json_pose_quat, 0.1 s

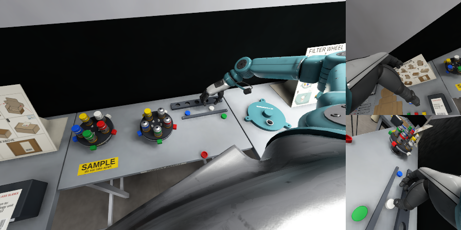R 401 -445 63, 0 1 -100, 49 87 1, 39, tips 15 20 124, 24 74 125, 6 73 125. L 446 351 529, 0 0 -100, -100 0 0, 96, tips 15 12 123, 21 -106 124, 4 -106 125. Base. Head -31 54. Camera 104 -38 589, 51 -31 -81, -52 -85 0
{"right": {"position": [0.401, -0.445, 0.063], "rotation": [0.001, 0.253, 0.968, 0.004], "gripper": 0.039, "thumb": [0.015, 0.020, 0.124], "index": [0.024, 0.074, 0.125], "middle": [0.006, 0.073, 0.125]}, "left": {"position": [0.446, 0.351, 0.529], "rotation": [0.001, 0.707, -0.707, 0.000], "gripper": 0.096, "thumb": [0.015, 0.012, 0.123], "index": [0.021, -0.106, 0.124], "middle": [0.004, -0.106, 0.125]}, "base": [0.000, 0.000, 0.000], "head": [-0.546, 0.939]}

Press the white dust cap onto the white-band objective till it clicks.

{"right": {"position": [0.398, -0.462, 0.050], "rotation": [0.001, 0.252, 0.968, 0.001], "index": [0.025, 0.074, 0.126]}, "head": [-0.543, 0.938]}
